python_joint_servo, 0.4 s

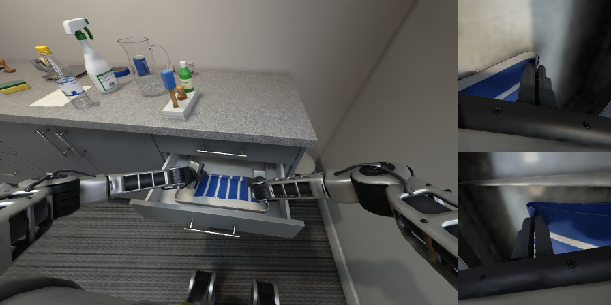R joints 65 10 -122 69 -164 48 20, 537 -54 26, 68 4 -73, -73 -3 -68, 5. L joints 44 40 -85 77 -163 25 -32, 538 192 28, 64 -23 -74, 69 -25 68, 3. Torso joints 372. Base. Head 8 46. Camera 120 11 630, 69 10 -72, 14 -99 0
right.servo_j([1.130, 0.179, -2.134, 1.211, -2.859, 0.844, 0.353])
right.gripper.move(0.005)
left.servo_j([0.776, 0.692, -1.490, 1.343, -2.846, 0.442, -0.567])
left.gripper.move(0.003)
torso.move(0.372)
base.move(0.000, 0.000, 0.000)
head.move(0.138, 0.804)

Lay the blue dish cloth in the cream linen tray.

right.servo_j([1.153, 0.142, -2.207, 1.167, -2.858, 0.812, 0.426])
right.gripper.move(0.006)
left.servo_j([0.734, 0.671, -1.425, 1.296, -2.847, 0.411, -0.625])
left.gripper.move(0.006)
